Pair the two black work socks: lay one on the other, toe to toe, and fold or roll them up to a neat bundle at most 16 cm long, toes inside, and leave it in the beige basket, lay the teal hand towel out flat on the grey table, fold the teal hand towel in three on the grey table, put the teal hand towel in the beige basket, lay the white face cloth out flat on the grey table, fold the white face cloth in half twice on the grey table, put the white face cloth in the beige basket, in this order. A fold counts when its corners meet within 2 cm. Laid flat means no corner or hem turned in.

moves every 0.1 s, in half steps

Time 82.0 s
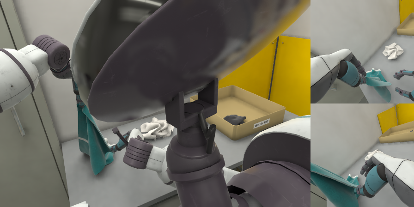C526 R451640446429554546554500584042t521527653i530589655m506590654e577664395 L423591449500600500508500400000t520454654i530435655m505437654e364561328

R496500500
hold
hold
hold
R487508498
R474518498e482500500
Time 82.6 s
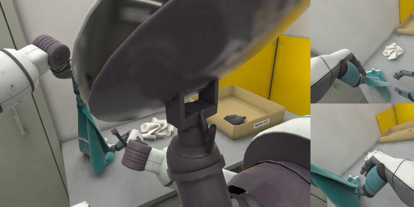C526 R450641446429553547555500584042t521527653i530589655m506590654e576665395 L423591449500600500508500400000t520454654i530435655m505437654e364561328

R465524503
R466524510
R467524513
R467524517
R469522518
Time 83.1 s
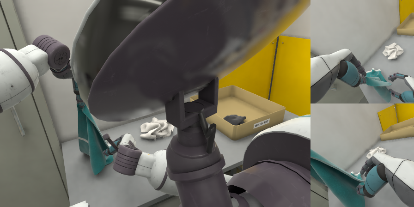C526 R442646448429553547555500584042t521527653i530589655m506590654e569666394 L423591449500600500508500400000t520454654i530435655m505437654e364561328

R474520516e483498503
R486512511
hold
hold
Rt500501500i500498500m500498500
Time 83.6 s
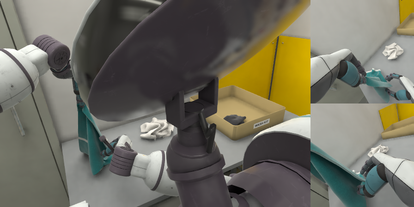C526 R438650451429553547555500584042t521527653i530589655m506590654e567666394 L423591449500600500508500400000t520454654i530435655m505437654e364561328

R500500500t500505500i500495500m500495500
hold
Ri500495500m500495500
Rt500504500i500495500m500495500
Ri500495500m500495500
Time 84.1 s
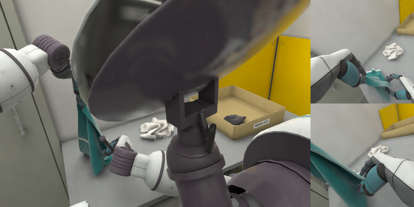C526 R438650451429553547555500584031t522532653i530583655m506583654e567666394 L423591449500600500508500400000t520454654i530435655m505437654e364561328

Rt500504500i500495500m500495500
Rt500504500i500495500m500495500
Rt500504500i500495500m500495500
Rt500504500i500495500m500495500
Rt500504500i500495500m500495500
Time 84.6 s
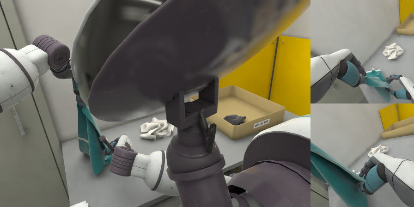C526 R438650451429553547555500584017t522537653i530575655m506576654e567666394 L423591449500600500508500400000t520454654i530435655m505437654e364561328

Rt500504500i500494500m500495500
Rt500504500i500494500m500495500
Rt500504500i500494500m500495500
Rt499504500i500494500m500495500
Rt499505500i500494500m500495500
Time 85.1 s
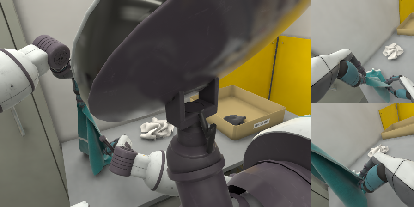C526 R438650451429553547555500584004t522543653i530567655m506568655e567666394 L423591449500600500508500400000t520454654i530435655m505437654e364561328

Rt500505500i500493499m500495500
Rt500505500m500495500
Rt500507500m500495500
Rt501509497i500492497m500498498
Rt502523492i499483493m500494496
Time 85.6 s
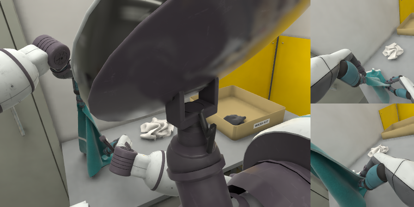C526 R438650451429553547555500584000t521545655i530565656m506562655e567666394 L423591449500600500508500400000t520454654i530435655m505437654e364561328

Rt504535485i498475489m501489494
Rt504538484i497474488m501488495
hold
hold
hold
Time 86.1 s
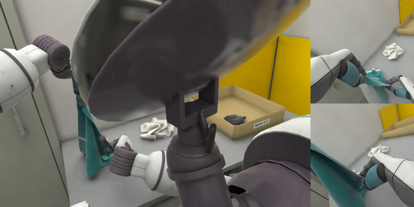C526 R438650451429553547555500584000t522546654i531563655m505559654e567666394 L423591449500600500508500400000t520454654i530435655m505437654e364561328

hold
hold
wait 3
R504492506497492496500 L491500500500496500500
R509482513495484491500 L482502500500494500500
R517468524492478485500 L471502499500490500500
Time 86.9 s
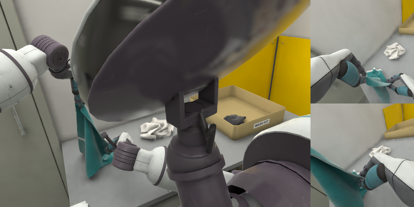C526 R438648452428555542551500586000t522546654i531563655m505559654e569664396 L421591449500600500511500401000t520454654i530435655m505437654e364561327

R520462528491472482500 L466504501500488500500
R520454532491468478500e541436558 L462502501502486501500
R518452531492468476500e535430560 L462500504502486501500
R514442536494468475500e522424560 L465490512504488502500
R507436541497470474500e509422558 L469480518504490502500
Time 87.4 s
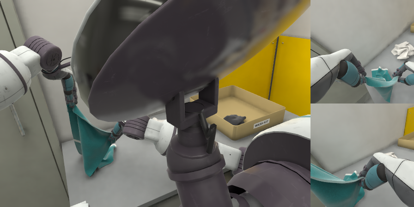C526 R443638459433571520527499596000t522547654i531563655m505559654e577649409 L412591450500600501521501402000t520454654i530435655m505437654e363561325

R499426547502472474500e495416560 L472468524506492501500
R494422548502474472500e483414556 L473462529508494502500
R491420549505474471500e479412552 L472460531510494503500
R491418549507474472500e477412547 L474458530511494505500
R494420548509476473500e475414541 L476460531509494504500
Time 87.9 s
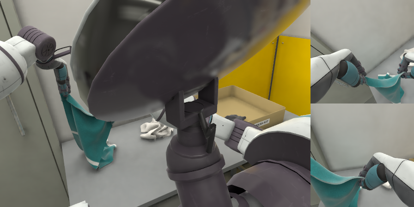C526 R442618471450586508501491600000t522547654i531563655m505559654e573627423 L404581459497600508527509404000t520454654i530435655m505437654e364558327

R494418548511476474500e473416538 L474458530510494503500
R491418549513476473500e470416534 L475458532510494503500
R489418550513476473500e468416529 L475460532510494503500
R487412549514478476500e465414525 L474458534509494504500
R489410550516480477500e465416521 L473458533511494505500
